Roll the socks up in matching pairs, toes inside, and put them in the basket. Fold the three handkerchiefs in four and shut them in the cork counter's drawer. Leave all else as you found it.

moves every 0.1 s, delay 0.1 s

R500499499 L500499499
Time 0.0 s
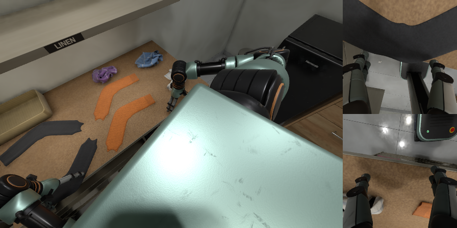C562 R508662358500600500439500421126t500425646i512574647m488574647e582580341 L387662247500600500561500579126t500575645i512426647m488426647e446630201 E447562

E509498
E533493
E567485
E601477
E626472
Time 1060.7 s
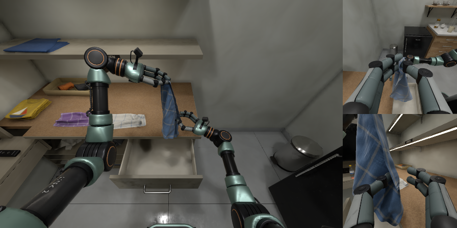C545 R511627371414483547548500588030t500476645i512523646m488523646e560631263 L493567363594534503502503400000t500504646i512498647m488498647e438601303 E500545

R502500498
R502500498
R502500498
R502500498
R502500499
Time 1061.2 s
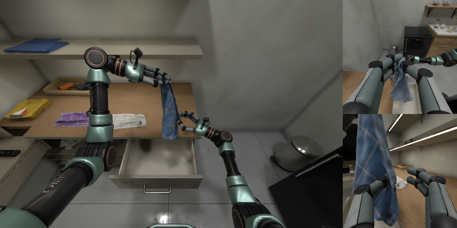C545 R512627370414483547548500588030t500476645i512523646m488523646e561631263 L493567363594534503502503400000t500504646i512498647m488498647e438601303 E500545

hold
R500499499
hold
hold
hold
hold
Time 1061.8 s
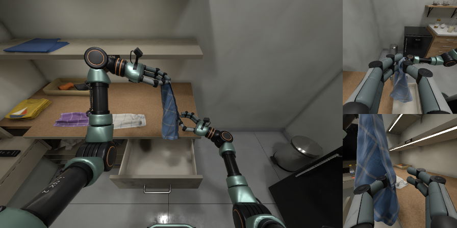C545 R512628370414483547548500588030t500476645i512523646m488523646e561631263 L493567363594534503502503400000t500504646i512498647m488498647e438601303 E500545

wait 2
R501499499t500505500i500496500m500495500
R501499500
R501499500i500496500
R501499500t500505500i500496500m500495500
R501499500i500496500m500495500
R501499500t500504500i500496500m500495500
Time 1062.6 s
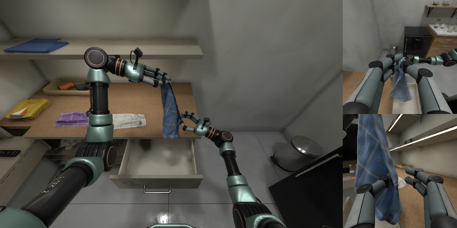C545 R513628371413483547548500588020t500481645i512519646m488517646e562631263 L493567363594534503502503400000t500504646i512498647m488498647e438601303 E500545

R502499500t500504500i500496500m500495500
Rt500504500i500496500m500495500
R501499500t500504500i500496500m500495500
R501499500t500504500i500496500m500495500
Rt500504500i500496500m500495500
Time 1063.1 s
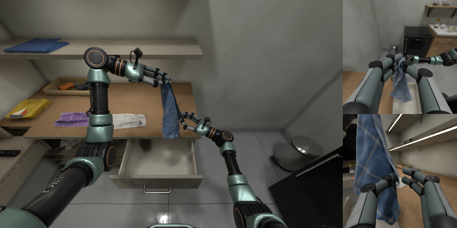C545 R513628371413483547548500588006t500488645i512513646m488509647e562631264 L493567363594534503502503400000t500504646i512498647m488498647e438601303 E500545

R501499500t500504500i500496500m500495500
R501499500t500504500i500496500m500495500
R501499500t500504500i500495500m500495500
R501499500t500505500i500495500m500495500
R501499500t500506500i500495500
